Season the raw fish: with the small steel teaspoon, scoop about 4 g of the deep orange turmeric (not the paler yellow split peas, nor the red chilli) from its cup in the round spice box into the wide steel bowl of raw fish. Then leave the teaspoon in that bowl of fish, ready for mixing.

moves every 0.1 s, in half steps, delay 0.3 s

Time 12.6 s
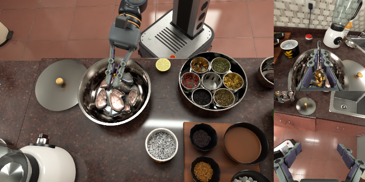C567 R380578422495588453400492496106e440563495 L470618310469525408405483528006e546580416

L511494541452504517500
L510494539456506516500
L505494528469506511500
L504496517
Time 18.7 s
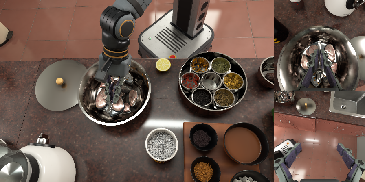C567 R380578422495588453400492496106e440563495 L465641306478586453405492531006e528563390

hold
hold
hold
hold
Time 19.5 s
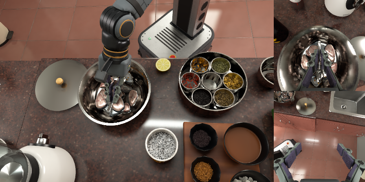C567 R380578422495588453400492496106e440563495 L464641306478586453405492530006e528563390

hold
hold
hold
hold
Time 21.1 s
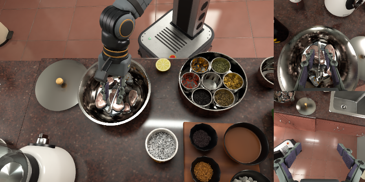C567 R380578421495588453400492496106e440563495 L465638306478586453405492530031e529564390

L530372558
L529380560
L525402554
L520430541
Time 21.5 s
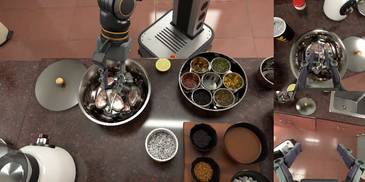C567 R380578422495588453400492496106e440563495 L468620313477585453405492531031e538571397

L511460524
L506480511
hold
hold
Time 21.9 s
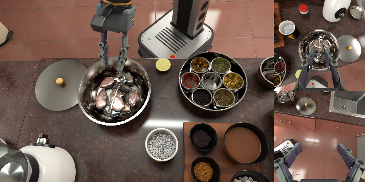C567 R380578422495588453400492496106e440563495 L471610319478585453405492531031e543574400

hold
hold
hold
hold
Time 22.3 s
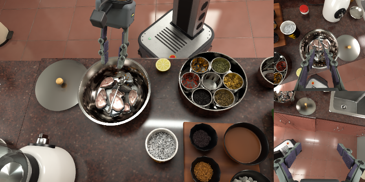C567 R380578422495588453400492496106e440563495 L471609320478586453405492530031e543575401

hold
hold
hold
hold
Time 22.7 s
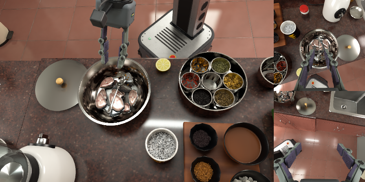C567 R380578422495588453400492496106e440563495 L471609320478586453405492530031e543575401

hold
hold
hold
hold
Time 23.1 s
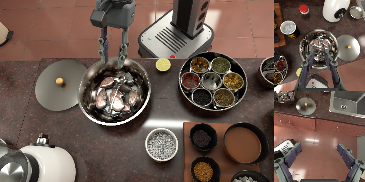C567 R380578422495588453400492496106e440563495 L471609320478586453405492530031e543575401

hold
hold
hold
hold
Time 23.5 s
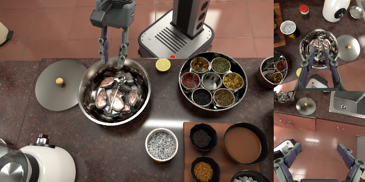C567 R380578422495588453400492496106e440563495 L471609320478586453405492530031e543575401

hold
hold
hold
hold
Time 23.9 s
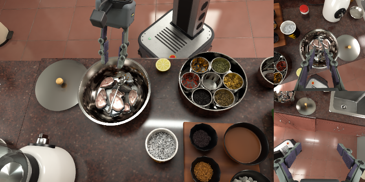C567 R380578422495588453400492496106e440563495 L471609320478586453405492530031e543575401

done
